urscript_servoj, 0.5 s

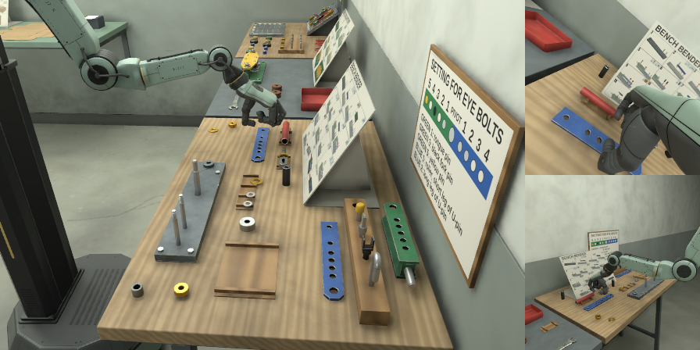R joints -8 17 82 -7 -63 13, 697 83 59, 0 1 -100, 100 -6 0, 29, tips 22 23 129, 22 89 130, 8 52 89, -14 48 80. Torso joints 791. Base. Camera 710 -1193 626, -1 86 -50, 100 1 -1
servoj([-0.1408, 0.3040, 1.4287, -0.1300, -1.1023, 0.2253])
rq_move(191)
set_thumb([0.022, 0.023, 0.129])
set_index([0.022, 0.089, 0.130])
set_middle([0.008, 0.052, 0.089])
set_ring([-0.014, 0.048, 0.080])
set_torso([0.791])
set_base([0.000, 0.000, 0.0000])

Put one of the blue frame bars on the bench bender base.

servoj([-0.1433, 0.2999, 1.4381, -0.1324, -1.1068, 0.2274])
set_ring([-0.013, 0.048, 0.080])
set_base([-0.012, 0.000, -0.0148])
